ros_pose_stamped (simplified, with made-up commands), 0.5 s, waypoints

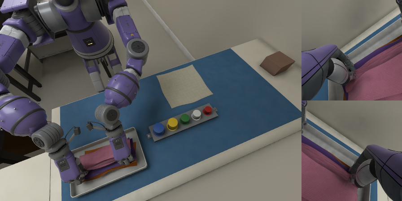R 687 -170 37, 1 3 -100, 100 0 1, 0, tips 10 43 122, 19 53 126, 4 59 124, -13 50 121. L 687 3 37, 1 0 -100, -100 0 -1, 0, tips 17 -50 121, 21 -63 125, 4 -59 124, -12 -58 122. Base. Camera 867 122 674, -53 12 -84, 35 93 -9
right_pose: {position: {x: 0.6872, y: -0.1701, z: 0.0370}, orientation: {x: -0.707, y: -0.707, z: -0.012, w: 0.008}}
right_gripper: {position: 0.0000}
right_thumb: {thumb_x: 0.0096, thumb_y: 0.0428, thumb_z: 0.1225}
right_index: {index_x: 0.0187, index_y: 0.0528, index_z: 0.1261}
right_middle: {middle_x: 0.0040, middle_y: 0.0587, middle_z: 0.1239}
right_ring: {ring_x: -0.0126, ring_y: 0.0505, ring_z: 0.1212}
left_pose: {position: {x: 0.6871, y: 0.0034, z: 0.0373}, orientation: {x: -0.706, y: 0.708, z: -0.002, w: 0.002}}
left_gripper: {position: 0.0000}
left_thumb: {thumb_x: 0.0168, thumb_y: -0.0501, thumb_z: 0.1208}
left_index: {index_x: 0.0210, index_y: -0.0631, index_z: 0.1252}
left_middle: {middle_x: 0.0042, middle_y: -0.0588, middle_z: 0.1236}
left_ring: {ring_x: -0.0121, ring_y: -0.0578, ring_z: 0.1217}
base: {forward: 0.0000, left: 0.0000, turn_left: 0.000}

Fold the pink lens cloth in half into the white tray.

right_pose: {position: {x: 0.6936, y: -0.1703, z: 0.0390}, orientation: {x: -0.707, y: -0.707, z: -0.012, w: 0.007}}
right_gripper: {position: 0.0321}
right_thumb: {thumb_x: 0.0155, thumb_y: 0.0219, thumb_z: 0.1243}
right_index: {index_x: 0.0210, index_y: 0.0721, index_z: 0.1250}
right_middle: {middle_x: 0.0040, middle_y: 0.0702, middle_z: 0.1249}
right_ring: {ring_x: -0.0126, ring_y: 0.0704, ring_z: 0.1224}
left_pose: {position: {x: 0.6934, y: 0.0032, z: 0.0393}, orientation: {x: -0.707, y: 0.708, z: -0.003, w: 0.004}}
left_gripper: {position: 0.0342}
left_thumb: {thumb_x: 0.0147, thumb_y: -0.0200, thumb_z: 0.1248}
left_index: {index_x: 0.0213, index_y: -0.0723, index_z: 0.1257}
left_middle: {middle_x: 0.0042, middle_y: -0.0709, middle_z: 0.1247}
left_ring: {ring_x: -0.0128, ring_y: -0.0718, ring_z: 0.1217}
base: {forward: -0.0003, left: 0.0002, turn_left: 0.000}
